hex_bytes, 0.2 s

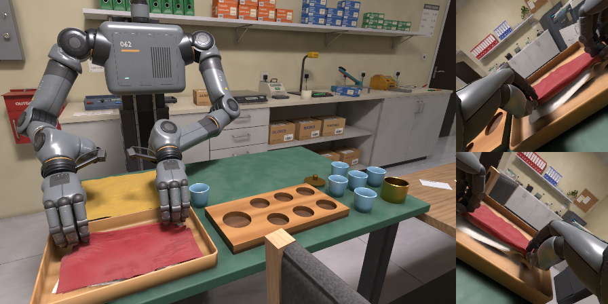R -290 339 446, 21 94 -28, 43 -35 -83, 0, tips 18 42 121, 24 56 124, 6 57 123, -13 54 121. L -130 344 516, 8 94 -34, -34 34 88, 0, tips 17 -43 121, 24 -57 124, 6 -56 123, -13 -54 121. Base. Camera 381, 0 34 94, 100 -1 0

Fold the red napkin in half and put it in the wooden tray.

7FE7CD819800800800FFF80080080080080080080080080080080080080584C804800800800FE6800800800800800800800800800800800800800800800
